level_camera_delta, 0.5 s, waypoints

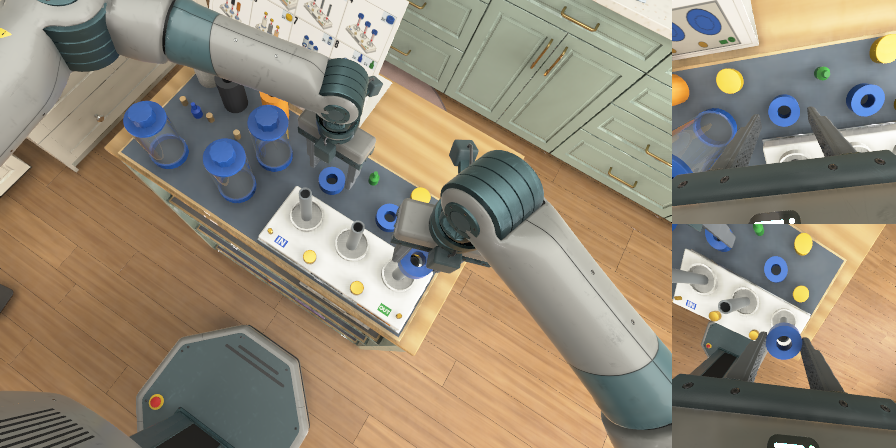R 161 587 132, 0 100 0, 97 0 -24, 55. L 31 717 342, 0 100 0, 83 0 -55, 75. Base. Camera 785, 5 95 30, 100 -5 0

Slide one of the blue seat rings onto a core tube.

R500556501500500500490 L500519499 B500500500
